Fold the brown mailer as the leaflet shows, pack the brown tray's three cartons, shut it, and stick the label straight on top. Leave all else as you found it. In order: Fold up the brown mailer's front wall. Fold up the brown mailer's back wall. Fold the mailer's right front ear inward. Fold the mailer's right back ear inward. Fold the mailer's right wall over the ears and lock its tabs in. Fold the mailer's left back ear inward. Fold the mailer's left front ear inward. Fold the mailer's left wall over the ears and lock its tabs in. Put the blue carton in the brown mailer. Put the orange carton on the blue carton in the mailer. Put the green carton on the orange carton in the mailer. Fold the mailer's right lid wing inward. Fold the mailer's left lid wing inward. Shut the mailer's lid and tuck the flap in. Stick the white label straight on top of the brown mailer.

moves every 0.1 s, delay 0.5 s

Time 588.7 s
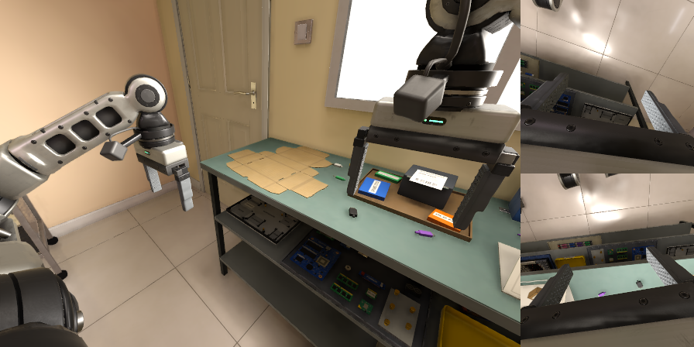C527 R546542305500600500419500559110e586500246 L450566344500600500419500559110e397542306 E536528

hold
E491500
E468501
E436501
E403502
E377502
E362502
E361502
E374502
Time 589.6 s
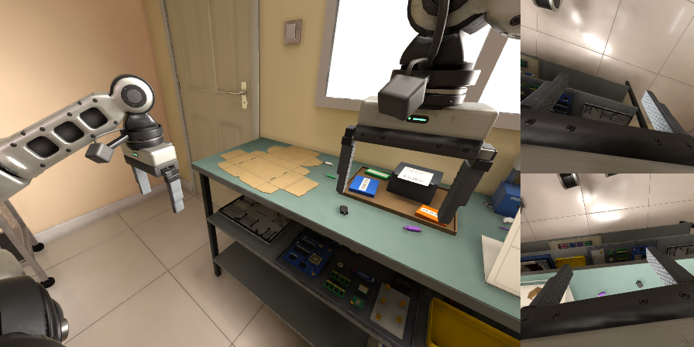C527 R537542310500600500413500550110e583499256 L438566338500600500413500550110e389542294 E530528

E400502
E435501
hold
hold
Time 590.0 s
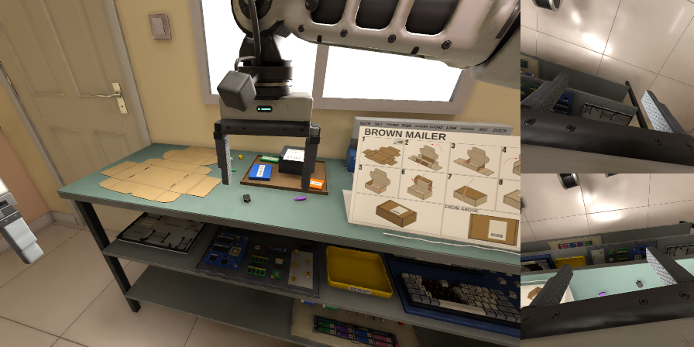C528 R488542317500600500400500496110e556499295 L389566288500600500400500496110e370542226 E498528

hold
hold
hold
hold
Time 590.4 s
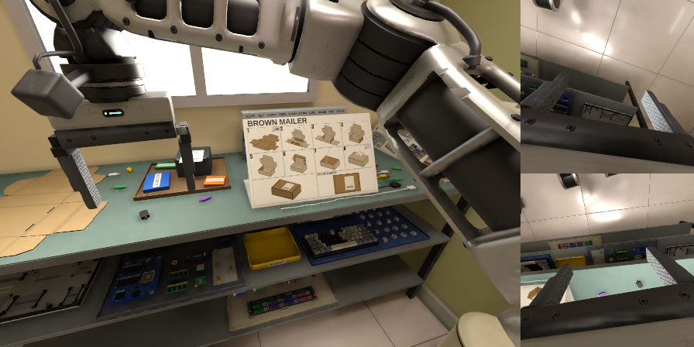C528 R458541307500600500407500462110e529499310 L374565246500600500407500462110e378542181 E478529

hold
E513506
E539518
E571532
E592541
E595542
E575533
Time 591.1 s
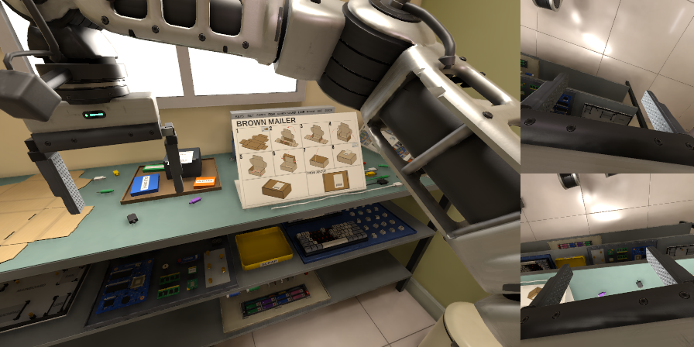C528 R457541307500600500408500461110e528499311 L374565244500600500408500461110e379542179 E477529

hold
hold
hold
hold
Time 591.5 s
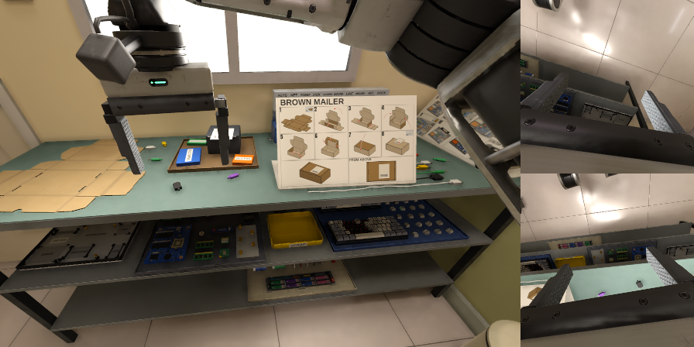C536 R481538317500600500401500489110e551496300 L384562281500600500401500489110e371539217 E494536

hold
hold
hold
hold
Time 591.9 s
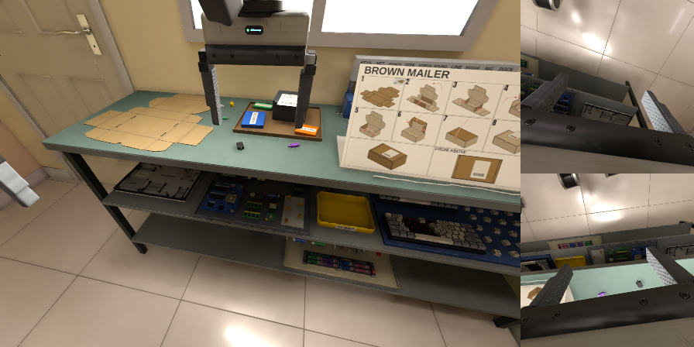C541 R500536319500600500400500509110e564494289 L397560304500600500400500509110e371537244 E506541

L500500502501500500500
L501501505502499500500
L502501508504499500500
L503502512506498500500
L503502516509498500500
L504501519510498501500
L505500522512498500500
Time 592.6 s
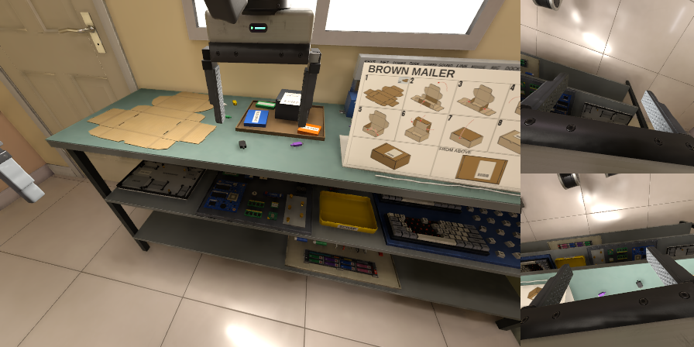C541 R500536319500600500400500510110e564494289 L398561305500600502400500509110e371536245 E506541

L506499526514498500500
L507497529516498500500e501503502
L509495532518498499500e501504503
L510492534520499499500e501503502
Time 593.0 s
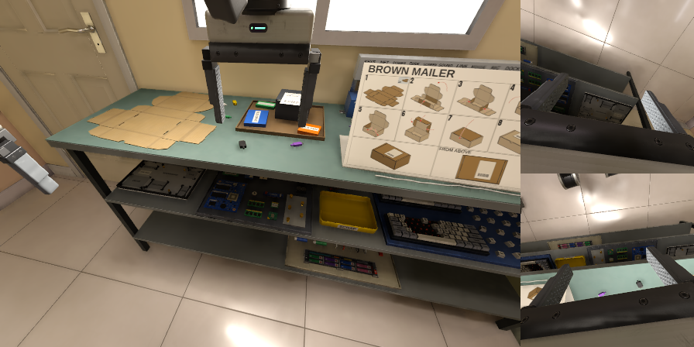C541 R500536319500600500400500510110e564494289 L399561311499599513400498506110e371536245 E506541

L512488535521500499500e501502502
L515485535522501498500e501501503
L518481535524502497500e500503501
L521477534525505497500e501504503
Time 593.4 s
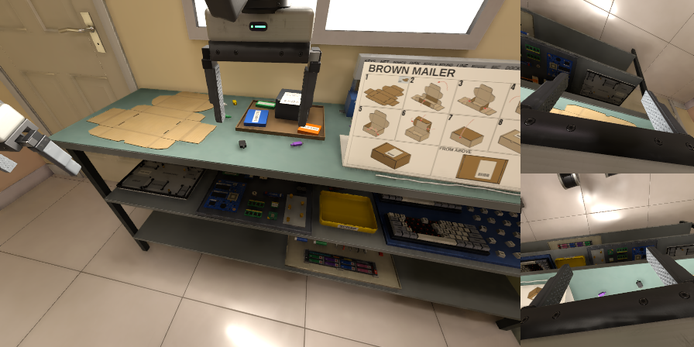C541 R500536319500600500400500510110e564494289 L402559324499593536400498503110e371536246 E506541

L525473532526507497500e500503502
L528471528526509498500e500503502
L531473524525513499500e500504502
L534473520526516501500e501505503
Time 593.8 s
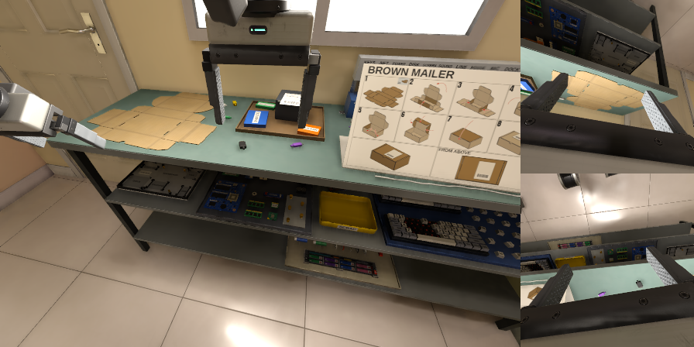C541 R500537319500600500400500510110e564494289 L408554339501577564400499503110e371537247 E506541

L534470516527517505500e500506503
L529462514531518511500e502507506
L523457512534517519500
L521457507536516524500
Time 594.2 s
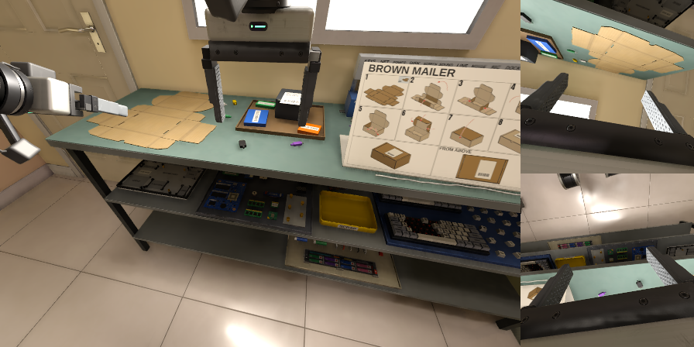C541 R500536319500600500400500510110e564494289 L420542352514548587401499517110e372537248 E506541

L524458500538515526500e502505508
L528463493538514528500e503503510
L532469486538514529500e503504510
L535476481539514529500e503501511
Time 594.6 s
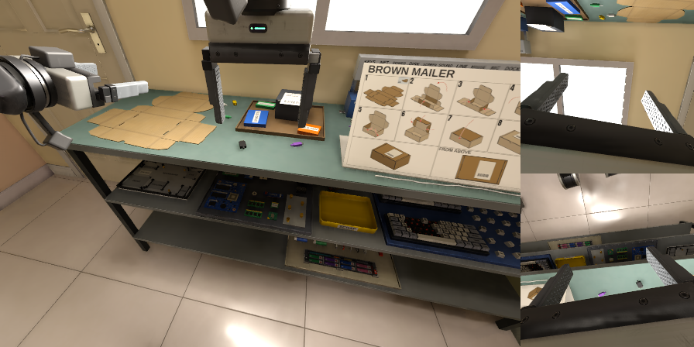C541 R500537319500600500400500510110e564494289 L434525358536506593414463535110e372539251 E506541

L537484476540514529500e502500510
L538494471539515530500
L536504469538515530500
L534513468538515530500e502496510
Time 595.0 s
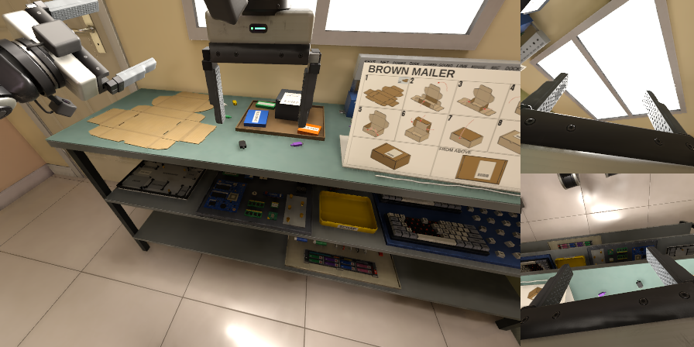C541 R500537319500600500400500510110e564494289 L444511355556480580442421520110e373541254 E506541

L530521467537516529500e503492511
L524527467535518528500e503491511
L518534469533518528500e503491510
L512539471532519527500e504492511
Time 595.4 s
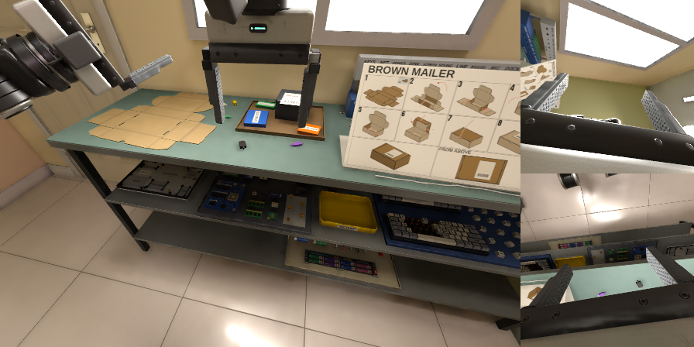C541 R500537319500600500400500510110e564494289 L462508342585473545487406468110e375541260 E506541

L504542474529520526500e503492509
L496543478527520526500e503490509
L489541482525520525500e502490508
Re501501500 L483538489524518524500e502489506
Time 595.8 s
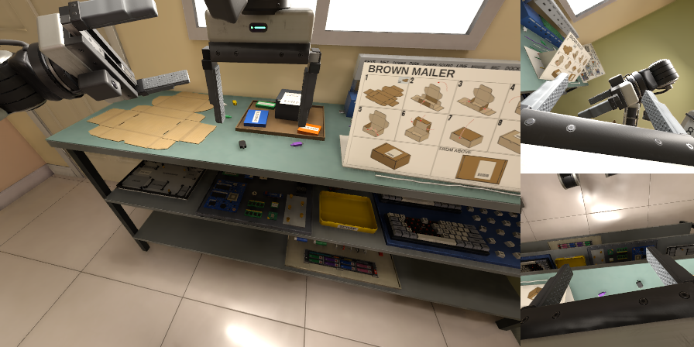C541 R500536319500600500400500510110e564494289 L471518330599494516507430429110e376537264 E506541

L476533498524516524500e502488503
L471527504524514524500e501488501
L468523508522512523500e501491501
L467519510519511522500e500491499
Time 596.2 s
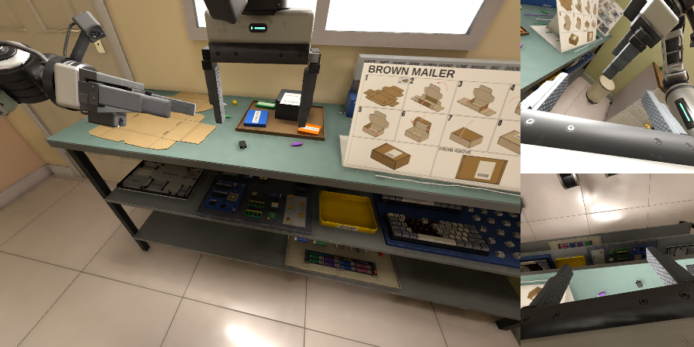C541 R500537319500600500400500510110e564494289 L470537320595531491502468405110e377533267 E506541

L467515510516510521500e501489500
L468511510513509519500e500492499
L469508509511508517500e500495499
L472505508509506515500e500495499
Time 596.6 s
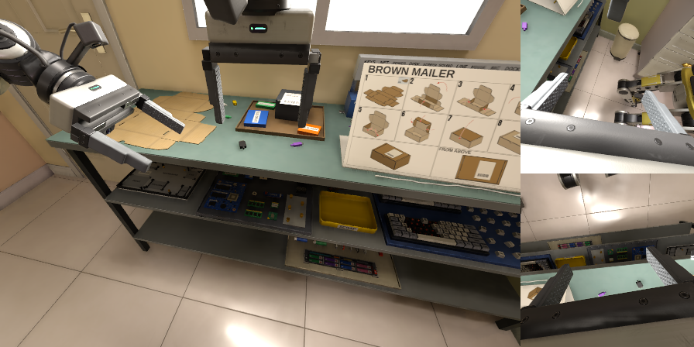C541 R500536319500600500400500510110e564494289 L457550321572569491484504401110e378529268 E506541

L476502506507505513500e500493498
L479501505505504511500
L483501504504503509500
L489501503503502506500
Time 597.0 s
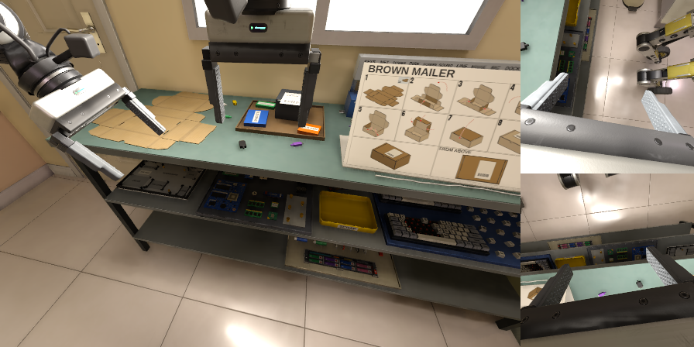C541 R500536319500600500400500510110e564494289 L443555326550587498469516406110e378525268 E506541

L493500502501501504500
hold
L500500500500500500500
hold
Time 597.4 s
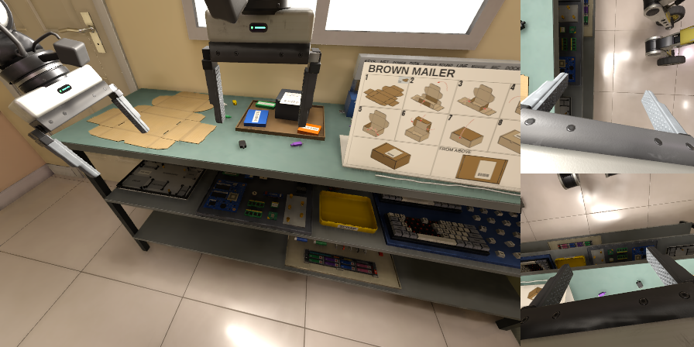C541 R500536319500600500400500510110e564494289 L435555327537593502462517409110e378523267 E506541

hold
hold
B500500503
B501500510
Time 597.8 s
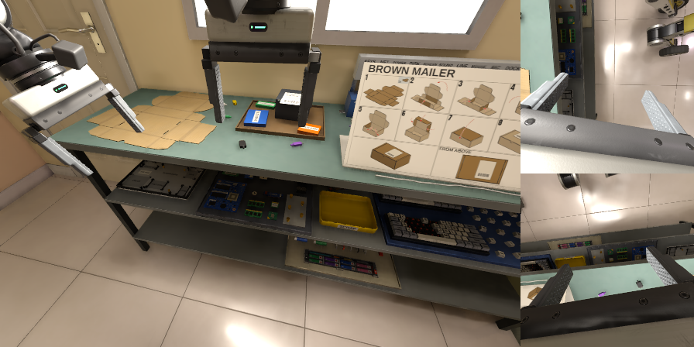C541 R500536319500600500400500510110e564494289 L433555328534594503460517410110e378523267 E506541

B502500519
B502500527
R499500500 L499500500 B503500536
L499500499 B503500544
B504500552
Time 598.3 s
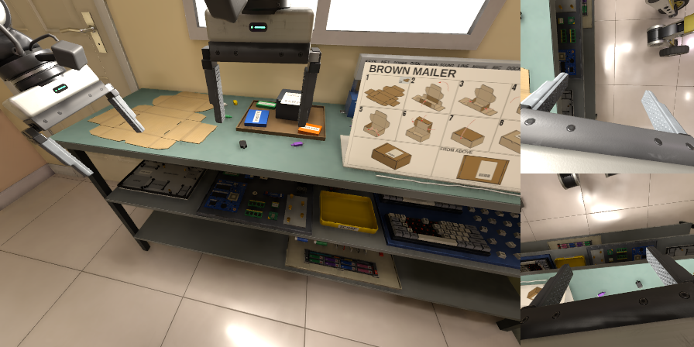C541 R500536319500600500400500509110e564494289 L433555328534594503460517410110e378523267 E506541

B505500558
L499500500 B505501564
B505501569
B506500574
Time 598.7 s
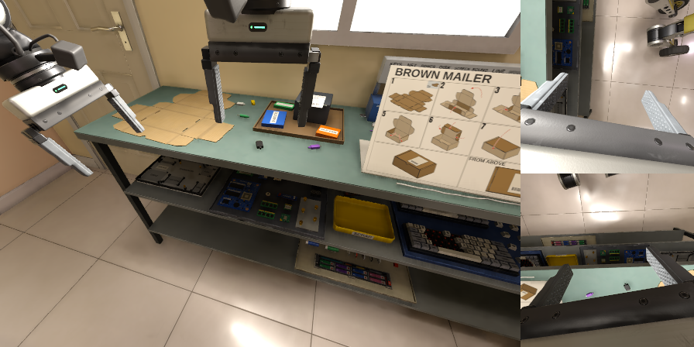C541 R500536319500600500400500509110e564494289 L433555328534594503460517410110e378523267 E506541

R499500500 B506500578
B506500580
B506501581
B507501581
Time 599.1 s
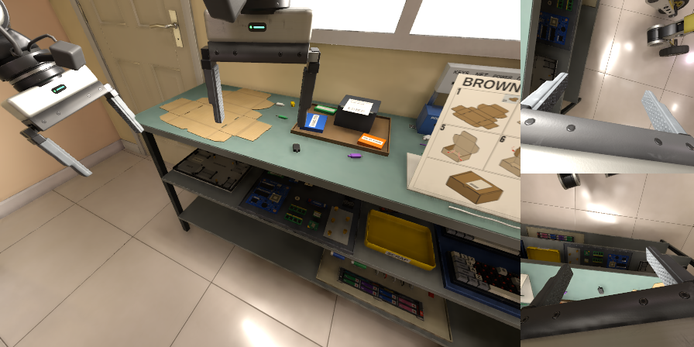C541 R500536319500600500400500510110e566494287 L433555328534594503460517410110e379523270 E506541

B507501581
B506500580
B505500578
B505500574
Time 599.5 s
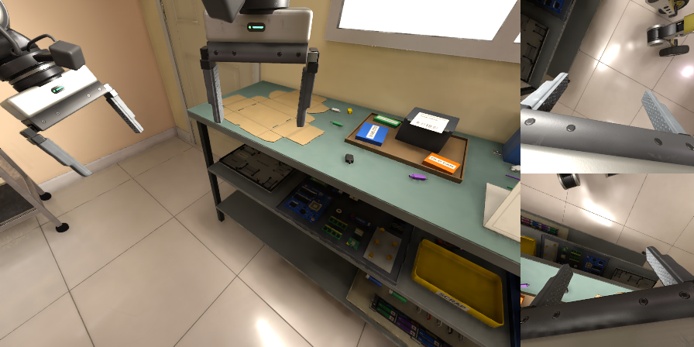C541 R499536319500600500400500509110e566494287 L433555328534594503460517410110e379523270 E506541

B506500569
B506500564
R501500500 B505501558
B504501551
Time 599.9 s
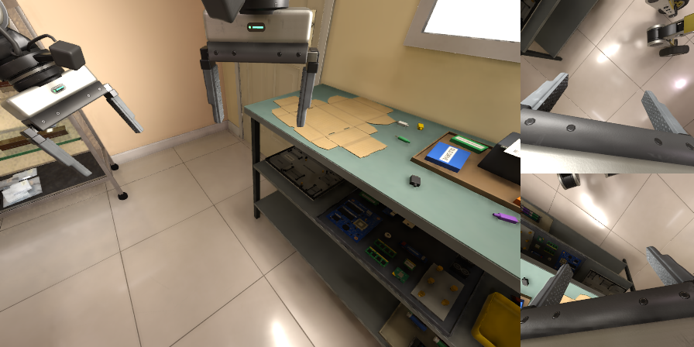C541 R500536319500600500400500510110e564494289 L433555328534594503460517410110e378523267 E506541

B503500544
L501500500 B502500536
R501500500 B502500527
L501500500 B502500519
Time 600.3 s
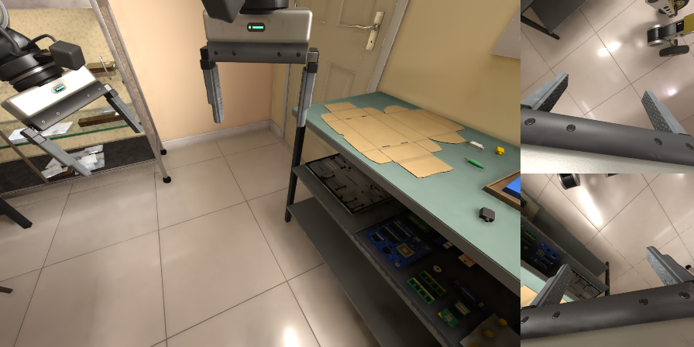C541 R500536319500600500400500510110e565494288 L433555328534594503460517410110e379523269 E506541

B501500510
R501500500 B502500503
B507500499
L501500501 B514500499
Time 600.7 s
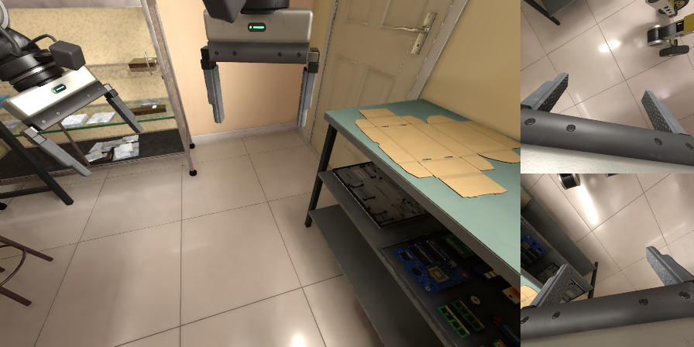C541 R500536319500600500400500510110e564494289 L433555328534594503460517410110e378523267 E506541

B522500499
B530500500
B537500499
B544500499
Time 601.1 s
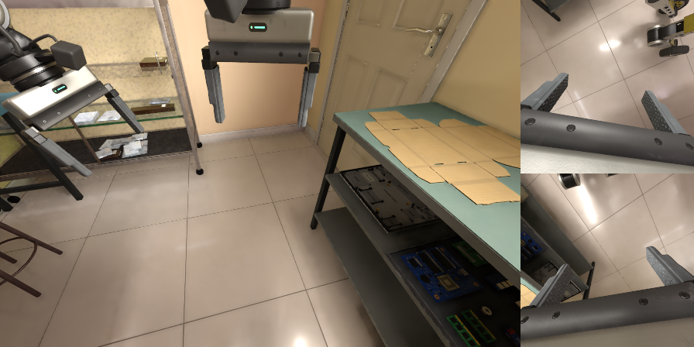C541 R500536319500600500400500510110e564494289 L433555328534594503460517410110e378523267 E506541

B549500499
B555500499
B559500498
B563500498
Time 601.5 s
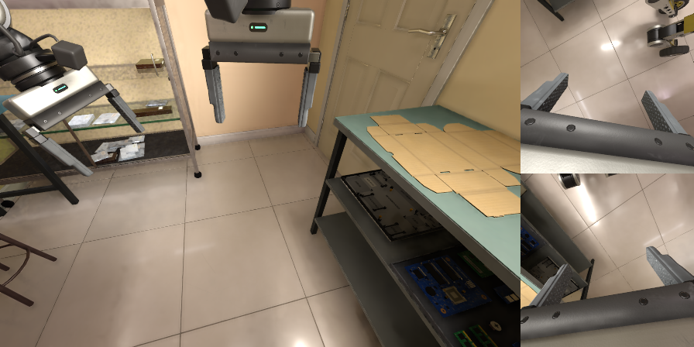C541 R500536319500600500400500510110e564494287 L433555328534594503460517410110e378523265 E506541

B566500498
B569500498
B571500498
B572500498
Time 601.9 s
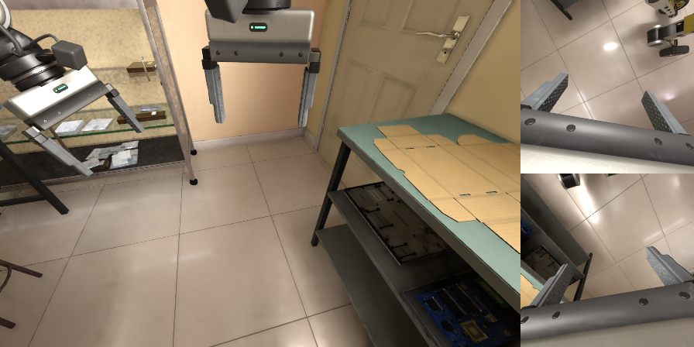C541 R500536319500600500400500510110e564494289 L433555328534594503460517410110e378523267 E506541

B571499498
B570499498
B569500498
B567500498
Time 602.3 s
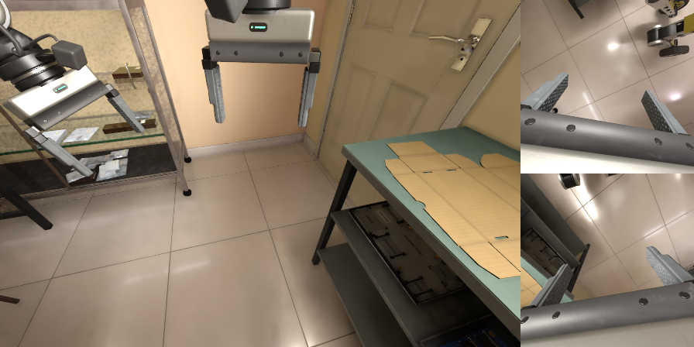C541 R500536319500600500400500510110e564494289 L433555328534594503460517410110e378523267 E506541

B563500499
B559500499
B554500498
B549500498
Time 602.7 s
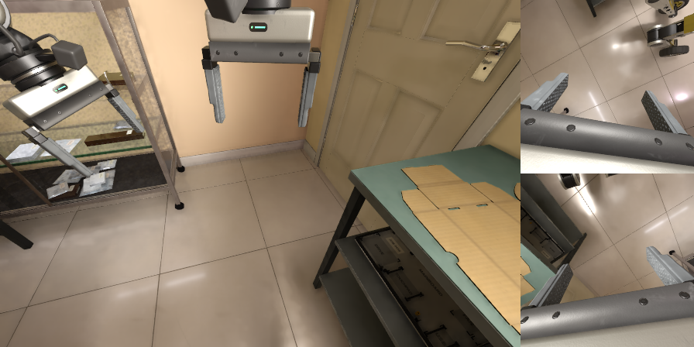C541 R500536319500600500400500510110e564494285 L433555328534594503460517410110e378523263 E506541

B543500499
B536500499
B529500499
B522500500
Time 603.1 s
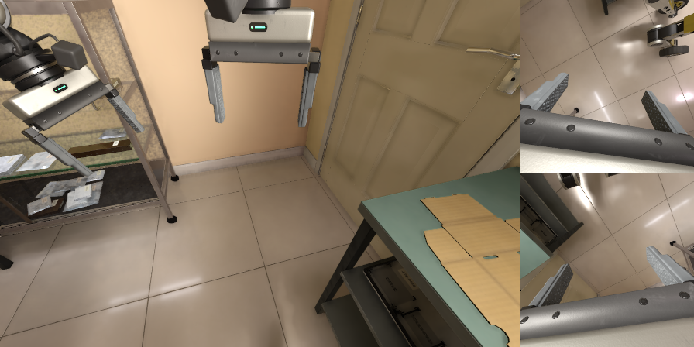C541 R500536319500600500400500510110e564494286 L433555328534594502460517410110e378523264 E506541

B515500500
hold
B501500497
B500500493
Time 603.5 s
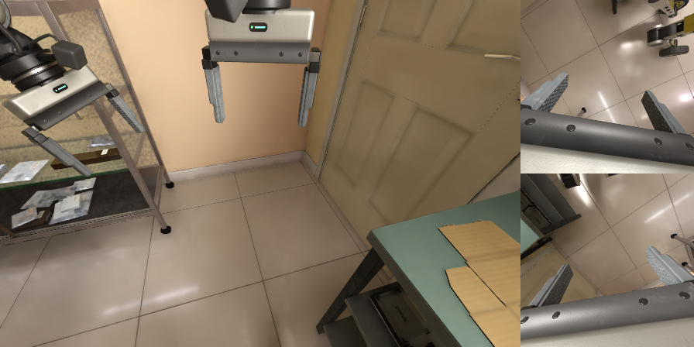C541 R500536319500600500400500510110e564494289 L433555328534594502460517410110e378523267 E506541

B500500486
B500500478
B500500471
R501500500 B501500465
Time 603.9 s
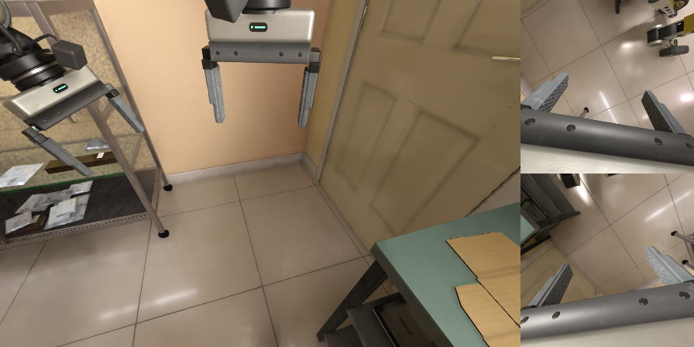C541 R500536319500600500400500510110e564494289 L433555328534594503460517410110e378523267 E506541

B501500459
L501500501 B500500453
B500500447
B500500442
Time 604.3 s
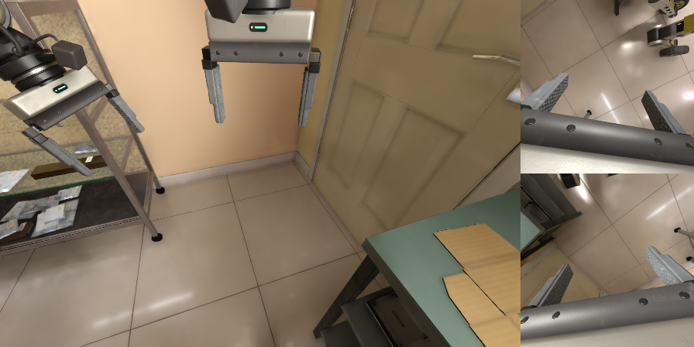C541 R500536319500600500400500510110e564494289 L433555328534594503460517410110e378523267 E506541

B500500437
B500500433
B500500429
R501500500 B500500425
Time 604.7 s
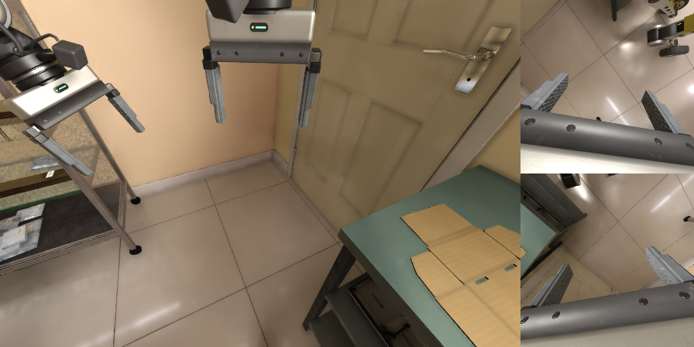C541 R500536319500600500400500510110e563494291 L433555328534594503460517410110e377523265 E506541

B500500422
L501500500 B500500420
B500500418
B500500417
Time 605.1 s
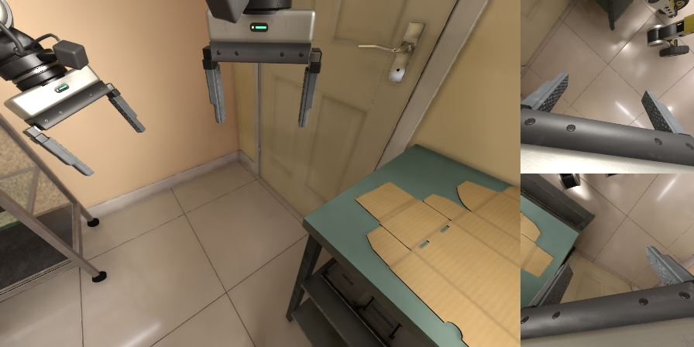C541 R500536319500600500400500510110e562494291 L433555328534594502460517410110e377523264 E506541

B500500416
B500500416
B500500416
B500500417
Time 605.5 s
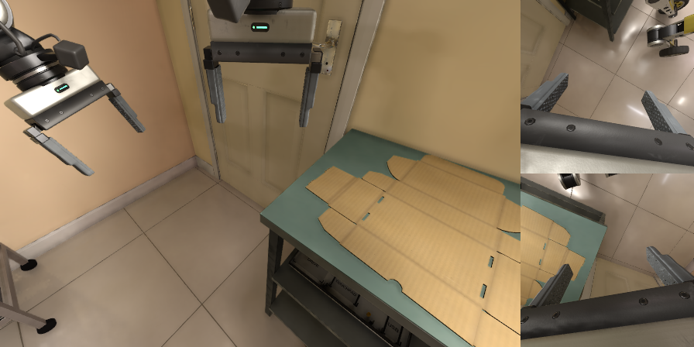C541 R500536319500600500400500510110e565494289 L434555328534594502460517410110e378523268 E506541

B500500419
B500500422
B500500424
B500500427
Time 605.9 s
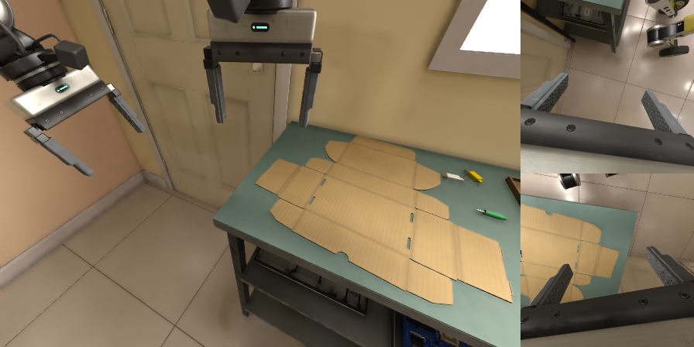C541 R500536319500600500400500510110e565494289 L434555328534594502460517410110e378523268 E506541

B500500431
B500500436
B500500440
L499500500 B500500445
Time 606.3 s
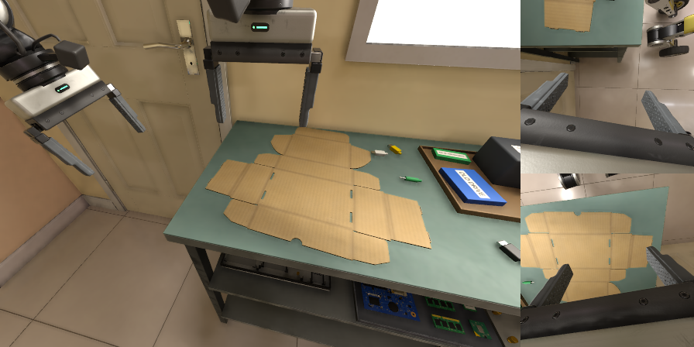C541 R500536319500600500400500510110e565494289 L434555328534594502460517410110e378523268 E506541

B500500451
R499500500 B500500457
B500500463
B500500469
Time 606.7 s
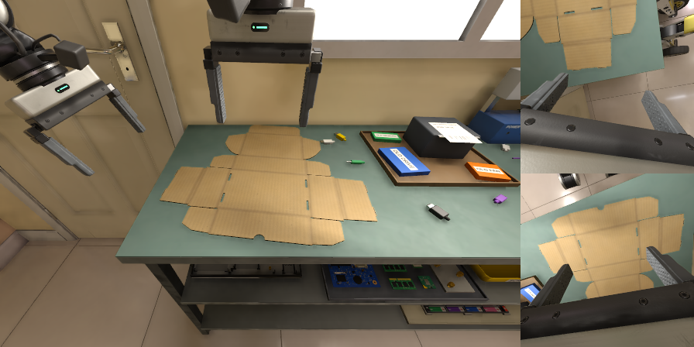C541 R500536319500600500400500510110e565494289 L434555328534594502460517410110e378523268 E506541

L499500499 B500500475
B500500482
R499500500 B500500490
hold
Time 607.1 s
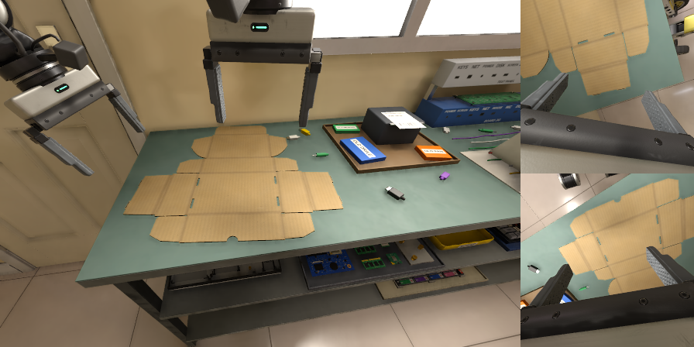C541 R500536319500600500400500510110e564494290 L433555328534594502460517410110e377523266 E506541

hold
hold
hold
R506511512501513501460 L499506507501494503460
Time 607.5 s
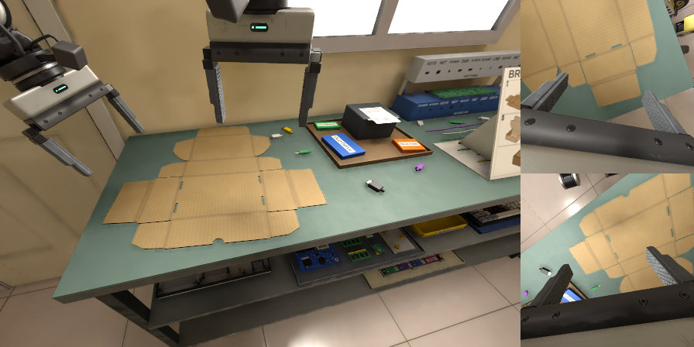C541 R500536319500600500400500510110e564494289 L433555328534594503460517410110e378523267 E506541

R511522523502525503460 L498512513501488506460
R514528529503530503460 L498514516501485508460
R514527528503530503460 L497514515501485508460
R513526527503530503460 L497514515502485508460
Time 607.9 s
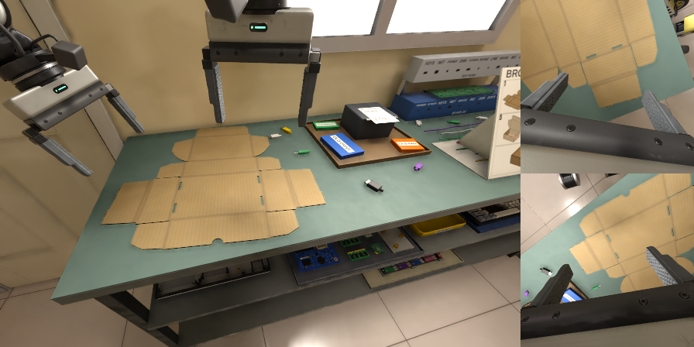C541 R500536319500600500400500510110e564494289 L433555328534594503460517410110e378523267 E506541

R514526528503530503460 L497514516502485508467
R513526528504530503500 L497513515501485508500
R513526528504530503500e502508503 L497514515501485508500
R514526528503529503500e500507503 L498514515502485508500
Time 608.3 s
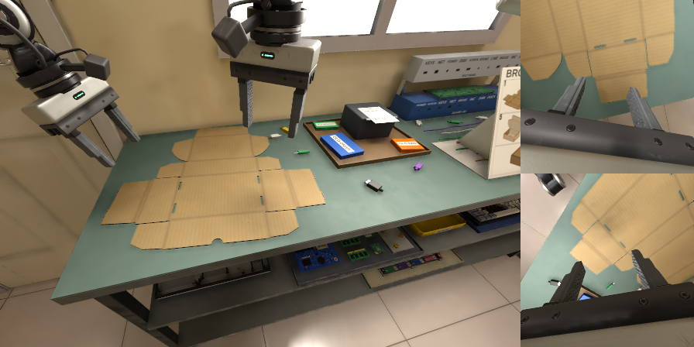C541 R505547330497600504413495549040e569499291 L432561334523597510477515404033e380523270 E506541

R513527527503529503500e499511505 L498515514502486507500
R512528526503530503500e497513506 L498519512501491505500
R511530524503528503500 L498524510500495503500
R507537520502517501500 L499526508
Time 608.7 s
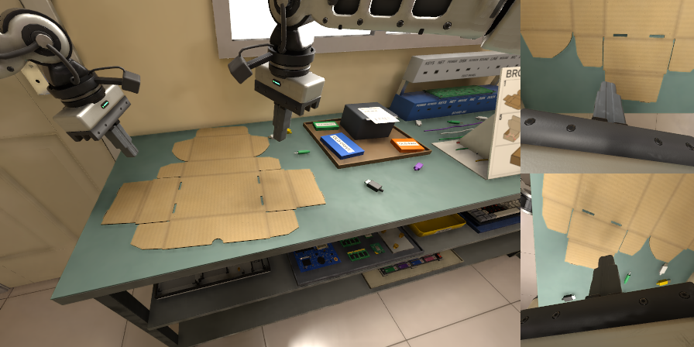C541 R511558343496599511443489582000e570503293 L431567341508599515498515401000e383522276 E506541

R503541515 L499525506
R500527508 L499516504
R500509503
hold
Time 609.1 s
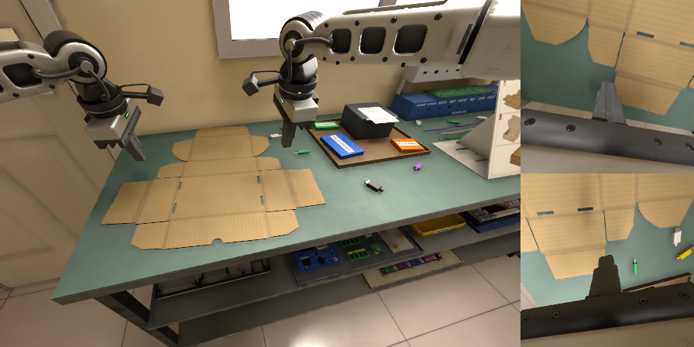C541 R517573355498599517487483598000e569509295 L430577347498599517512517402000e386522281 E506541

hold
R499508499 L500508499
R499516499 L500516498
R500518499 L500517499e499502499
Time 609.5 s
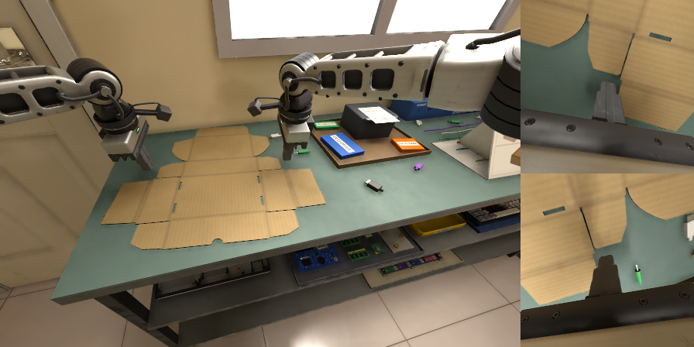C541 R517582358498599517489483598000e567515297 L430582348498599517512517402000e386525282 E506541

R499512498 L500513498
R497506489 L499506489
R494502481 L496503480
R491502476500499500500 L495501475500499500500
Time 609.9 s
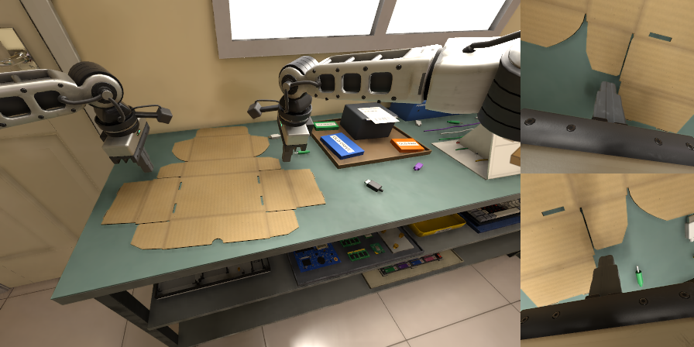C541 R517586358498598517488483598000e567517298 L430586347498599517512517402000e386526282 E506541

R491502477 L494501476
R491502478 L494501478
R491502480 L495501481
R493502487 L496501487
